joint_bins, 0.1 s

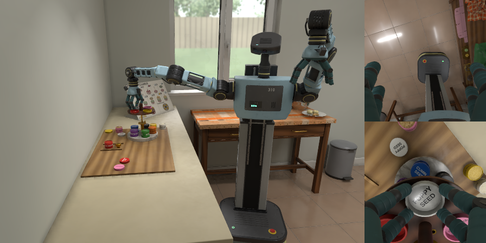R joints 143 62 67 47 55 88 -85, 27 -777 200, -1 2 -100, -88 48 2, 33, tips 20 -24 129, 19 25 131, -19 23 131, -19 -24 131. L joints 145 2 -139 41 -25 111 -64, 499 114 454, 0 0 -100, 0 -100 0, 112, tips 19 66 131, 19 -66 131, -19 -66 131, -19 66 131. Torso joints 642. Base. Camera 1578 -213 605, -94 -16 -30, -16 99 0

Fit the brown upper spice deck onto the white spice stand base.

127 128 130 129 128 126 127 42 128 128 128 128 128 128 128 128 128 128 128 128 128 128 128 128 128 128 128 255 128 128 128 128 128 128 128 128 128 128 128 128 128 128 128 128
